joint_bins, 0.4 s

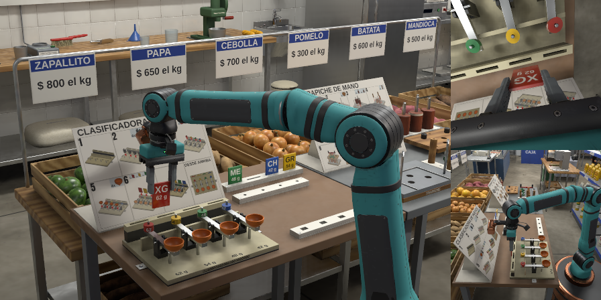R joints -31 5 91 3 82 23, 611 350 141, -1 6 -100, -14 99 6, 51. Camera -842 872 767, 85 -42 -32, -44 -90 0

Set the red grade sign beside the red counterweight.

113 133 125 128 124 143 95
